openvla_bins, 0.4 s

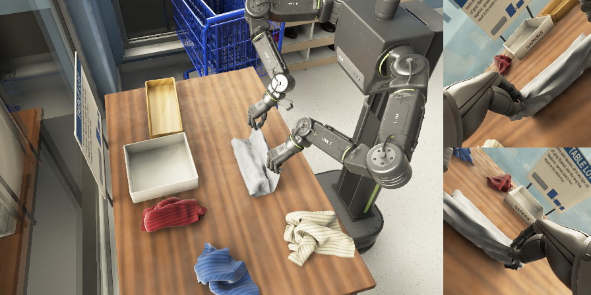R 137 -79 1404, 2 68 73, -95 23 -19, 0, tips 13 31 105, 18 44 105, 4 43 105, -11 39 102, -23 40 92. L 188 67 1283, 2 68 74, 98 -16 12, 0, tips 13 -31 105, 18 -43 106, 3 -44 106, -10 -38 102, -23 -40 92. Base. Camera 1906, -3 -67 -74

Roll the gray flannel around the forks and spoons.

112 128 122 128 128 128 0 128 128 128 128 128 128 128 128 128 128 128 128 128 128 128 114 128 123 128 128 128 0 128 128 128 128 128 128 128 128 128 128 128 128 128 128 128 128 128 128
